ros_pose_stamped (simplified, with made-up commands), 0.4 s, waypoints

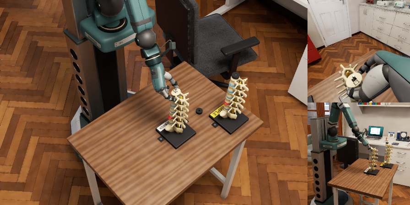R 528 -62 1008, 45 45 -77, 51 -84 -19, 21, tips 15 22 124, 15 70 125, 7 45 63. Base. Camera 1213 -777 2183, -47 42 -78, 66 75 0
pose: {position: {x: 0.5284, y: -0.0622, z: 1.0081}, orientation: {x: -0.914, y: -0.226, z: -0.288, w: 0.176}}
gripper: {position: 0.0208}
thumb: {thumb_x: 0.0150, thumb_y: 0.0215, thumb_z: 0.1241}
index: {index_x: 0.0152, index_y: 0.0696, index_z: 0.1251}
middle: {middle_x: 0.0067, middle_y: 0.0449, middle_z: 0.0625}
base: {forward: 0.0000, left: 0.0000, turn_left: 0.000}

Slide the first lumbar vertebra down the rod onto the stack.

pose: {position: {x: 0.5283, y: -0.0627, z: 1.0076}, orientation: {x: -0.914, y: -0.227, z: -0.287, w: 0.177}}
gripper: {position: 0.0305}
thumb: {thumb_x: 0.0150, thumb_y: 0.0147, thumb_z: 0.1243}
index: {index_x: 0.0145, index_y: 0.0782, index_z: 0.1251}
middle: {middle_x: 0.0067, middle_y: 0.0439, middle_z: 0.0675}
